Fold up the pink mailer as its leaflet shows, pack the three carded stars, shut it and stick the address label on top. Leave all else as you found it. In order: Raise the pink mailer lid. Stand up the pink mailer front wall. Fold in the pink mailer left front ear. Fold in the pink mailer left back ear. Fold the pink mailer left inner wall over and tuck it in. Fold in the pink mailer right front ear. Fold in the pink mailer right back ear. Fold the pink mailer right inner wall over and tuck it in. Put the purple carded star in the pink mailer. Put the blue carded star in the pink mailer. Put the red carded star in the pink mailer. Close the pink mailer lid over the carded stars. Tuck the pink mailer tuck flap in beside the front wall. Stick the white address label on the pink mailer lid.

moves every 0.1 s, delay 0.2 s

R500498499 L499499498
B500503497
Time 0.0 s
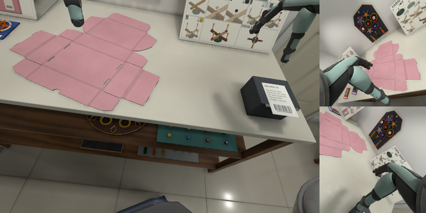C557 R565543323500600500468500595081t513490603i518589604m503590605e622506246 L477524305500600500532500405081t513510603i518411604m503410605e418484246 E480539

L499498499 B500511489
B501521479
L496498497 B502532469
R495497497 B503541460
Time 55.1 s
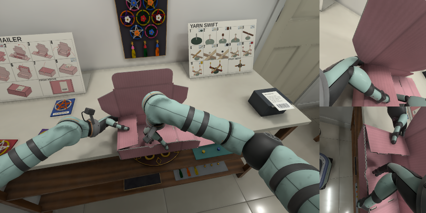C546 R499625323541587474435548559080t513494603i517586605m503587605e565585295 L468618343596529502516453413081t514508603i518411604m503411605e386590263 E500535

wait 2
Rt499501500 Li499501500
Rm499524493
Rm499525493
Rt500500501m499525492 Li499500500
hold
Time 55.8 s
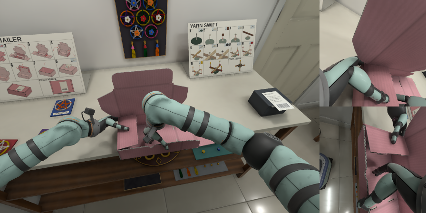C546 R499625323541587474435548559080t513494603i517586605m504588605e565585295 L468618343596529502516453413081t513508603i518411604m504410605e386590263 E500535

hold
Rt500501500m499525492
Rm499525492
hold
Li500502501
Rm499526491
hold
Rt499501500
Li500503501
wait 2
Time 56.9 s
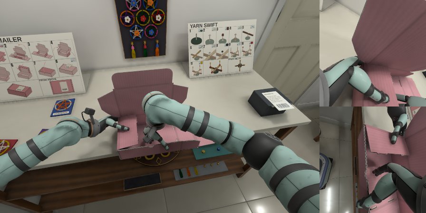C546 R499625323541587474435548559080t513495603i517587605m504588605e565585296 L468618343596529502517453413081t513507603i518411604m504410605e386591263 E500535

Rm499526491
hold
hold
Rm499527491 Li499501500
hold
hold
Rm499527490
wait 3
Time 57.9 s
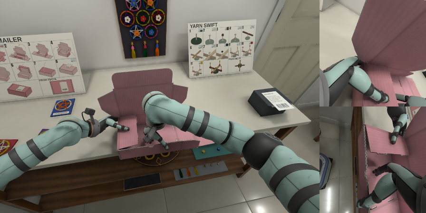C546 R499625324541587474435548559081t513495603i517588605m504589605e565585296 L469618343596529503517453413081t513507603i517412604m504410605e386591263 E500535

Lt498498500
Li500501500
Li500502500
R501502500t499506503i500496501m499509498 Li500503500
R499483502t499505502i500491501m500494500 Li500505501
R497465503498498499500t500503501i500489500m500487501 Li500506502
R494466502499492502500t500498499 Li500506502
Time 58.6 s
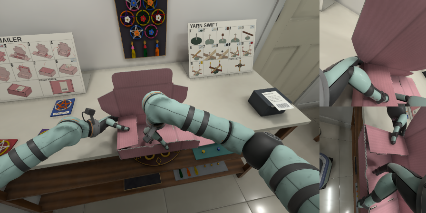C546 R499622323542587473436549558079t513497605i517582606m503595604e564583296 L469618343596529502517453413081t513507603i517415604m504410605e386591262 E500535

R492477499500486504500t500496499m500488500e492495502 Li500506502
R490484498500483505500i501501499m500495500e490502499 Li500505501
R488487499500483505500i500498500m500495500e489502499 Li500505501
R486488500500483505500t500511501i500493500m500498500
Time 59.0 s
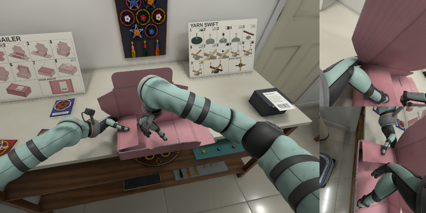C546 R495611324542589480424546545068t513495604i517576605m503576605e562578298 L469619342596529503517453413079t513507603i518420606m504410605e386591262 E500535

R487489500500483505500t501527501i500484500m500494500
R486491499499482506500t500505500i501500500m500499500
R485493497499483506500t500500499i500505500
R479495495500483506500t499494499 Li499502500
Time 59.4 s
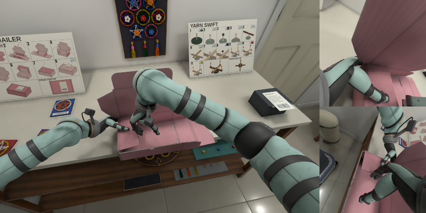C546 R489606325538592490411540522045t513511606i518565606m503572605e557578298 L469619342596529503517453413078t513507603i518421606m504410605e386591261 E500535

R473498494500483506500t500498499e480496500
R469502493500483505500i500501500 Li499501500
R470506492501484505500
R477511492500487505500
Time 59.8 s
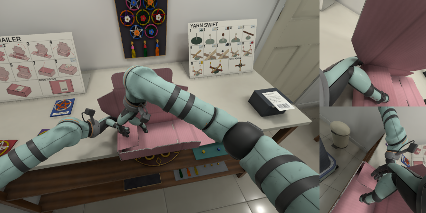C546 R479606323533594498406533501056t513505605i518574605m503573605e551578298 L469619342596530503517453413078t513506603i517421606m504410605e386591261 E500535

R485516494500491504500t500501500
R494519497500495503500t500506500i500497500m500498500
R501519499500499504500t500503500i500498500m500497500
R503515499499500507500t500506500i500497500m500498500
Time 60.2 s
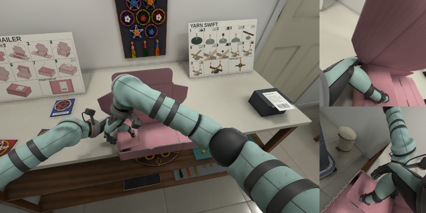C546 R469612321527596503405527484056t513505604i518574605m503573605e542580295 L469619342596529503517453413079t513506603i517420606m504410605e386591262 E500535

R503511499498500511500t501516499i500491500m500494500 Lt500502501i500502501
R503510499498501514500t502527495i500483498m500491498e515518493 Lt501504500
R502510499498501515500t502528494i499483497m500490498e518515494 Lt502504500
R501510499498500513500t502527492i499482496m500490498e516511496 Lt501503499i500499499
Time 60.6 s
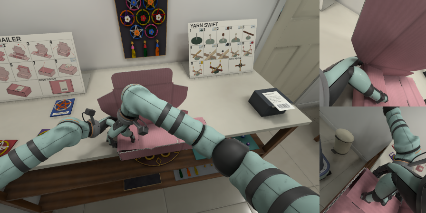C546 R469619321515599501403515483044t513512604i518568606m503569605e545588292 L469619342595530503517453413079t511506604i517421607m504410605e386591261 E500535

R502512500498500510500t501510498i500491499m500497500e512508497 Li500498499
R501512500499500506500t500496501i500501500m500502500 Li500497499
R501511499499501503500t499490503i501503501m500503501 Li500497499
R499509499500500499500
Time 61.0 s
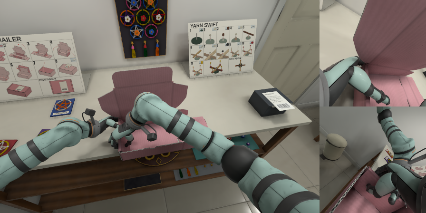C546 R468624321496600499402496483017t514531601i518560604m503562604e553593289 L469619343595530503517453413081t513510603i517419606m504410605e386591262 E500535

R497505500501500496500t499493502i500502501m500498501
R497501500501500497500m500496501 Li500501500
R498499499
R498498498m500495500 Li500503501
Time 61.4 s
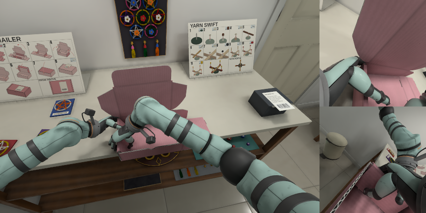C546 R467627321499600499401499483031t513520604i518564605m503562605e551593289 L469619342596530503517453413081t512510603i517417605m504410605e386591261 E500535

R498498498500500500500m500495500 Li500503501
R498498498t499500500m500495500 Li500503501
R497497498t500508498i500494499m500498499 Li500503500
R497497499t501523494i500485497m500495498 Li500503500
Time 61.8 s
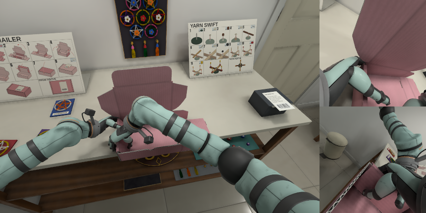C546 R466627321500600499401500483031t513518605i518564606m503558606e550593289 L469619342595530503517453413081t512510603i517419606m504410605e386591261 E500535

R498497499t503535486i499478493m500491496
Rt503532486i499480493m501488495
Rt503529487i499479492m501486495
Rt503525488i500479492m501486494 Li500501501
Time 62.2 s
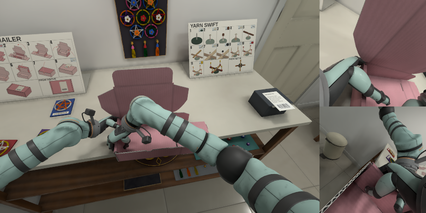C546 R465626321500600499401500483016t513528602i517557604m503557605e549592289 L469619342595530503517453413081t512510603i518422606m504410605e386591261 E500535

Ri500481492m500488495
Rt503522489i500482493m500489496
hold
Rt503524488m500489496 Li499501500
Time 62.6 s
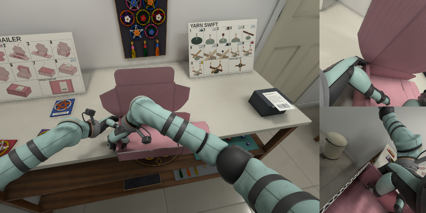C546 R465626321500600499401499483003t514534601i519550603m504550603e549593289 L469619342596530503517453413081t512510603i518422607m504410605e386591261 E500535

Rt502526486i495483492 Li499500499
Li499499499
hold
Li500499500
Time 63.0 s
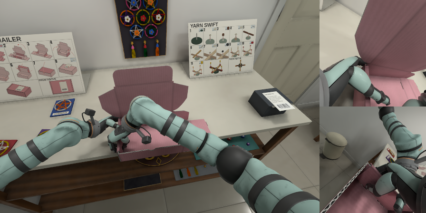C546 R465626321500600499401499483003t515532602i524548603m504549604e549592289 L469619342595530503517453413081t512510603i517423606m504410605e386591261 E500535

hold
hold
Li501493499
Rt502528485i492484492m500490495 Li501491498
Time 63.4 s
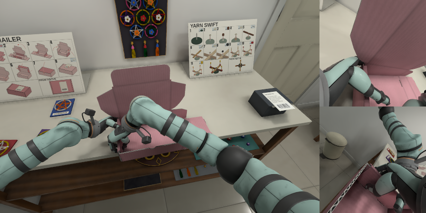C546 R465626321500600499401500483003t515532603i525547603m504549604e549592289 L469619342595530503517453413081t513510603i517421606m504410605e386591261 E500535

Li501491498
Li500496499
Li500498500
Rt505526485m501488494 Li500499500
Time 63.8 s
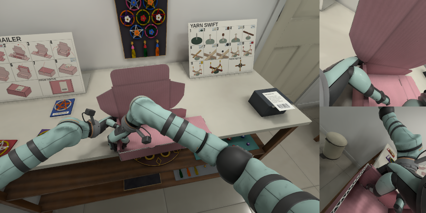C546 R465626321500600499401499483003t513533602i518549603m503549604e549592289 L469619342596530503517453413081t513510603i518411604m504410605e386591261 E500535

hold
hold
hold
Li500501500
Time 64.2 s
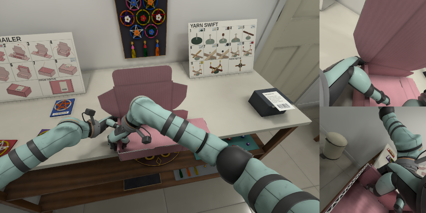C546 R465626321500600499401499483003t513533602i518549604m502549604e549592289 L469619342595530503517453413081t512510603i518410604m504410605e386591261 E500535

hold
hold
hold
hold
Li500497499
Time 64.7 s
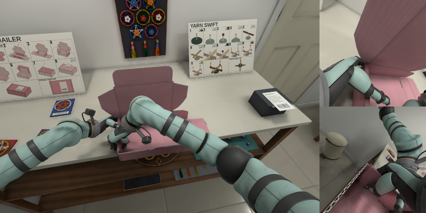C546 R465626320500600499401499483003t513533602i518549604m502549604e549593289 L469619342595530502517453413081t512510603i518413605m504410605e386591262 E500535

hold
Li500496498
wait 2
Rt504526486m502488494
hold
